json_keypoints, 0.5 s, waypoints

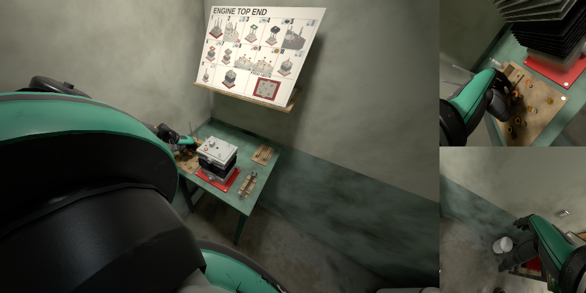R 378 -440 493, 0 0 -100, 100 0 0, 96, tips 15 -12 123, 21 106 124, 4 106 125, -13 107 122, -28 104 102. L 345 547 39, 0 1 -100, -98 19 0, 5, tips 18 -32 107, 18 -59 108, 6 -45 65, -10 -41 58, -21 -41 53. Base. Head 43 45. Camera 64 55 641, 51 48 -71, 68 -73 -1
{"right": {"points": [377.8, -439.9, 613.0, 319.8, -439.9, 493.0, 435.8, -439.9, 493.0], "thumb": [14.9, -12.0, 123.1], "index": [21.1, 105.6, 124.2], "middle": [3.9, 106.3, 125.3], "ring": [-12.6, 106.7, 121.6], "little": [-28.2, 104.4, 102.2]}, "left": {"points": [345.2, 546.6, 159.1, 332.7, 549.9, 39.1, 357.5, 545.1, 39.1], "thumb": [17.7, -31.7, 106.8], "index": [18.3, -59.4, 108.5], "middle": [6.4, -44.6, 65.2], "ring": [-9.6, -41.0, 57.9], "little": [-21.5, -40.8, 52.7]}, "base": [0.0, 0.0, 0.000], "head": [0.751, 0.784]}

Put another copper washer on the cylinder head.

{"right": {"points": [378.0, -439.8, 612.9, 320.0, -439.8, 492.9, 436.0, -439.8, 492.9]}, "left": {"points": [346.5, 543.3, 169.3, 336.5, 546.1, 49.3, 356.1, 542.1, 49.3], "thumb": [17.5, -33.2, 104.8], "index": [19.2, -54.3, 106.5], "middle": [6.4, -44.5, 64.4], "ring": [-10.1, -41.4, 57.4], "little": [-21.3, -41.2, 52.3]}, "base": [0.1, 0.0, 0.000]}
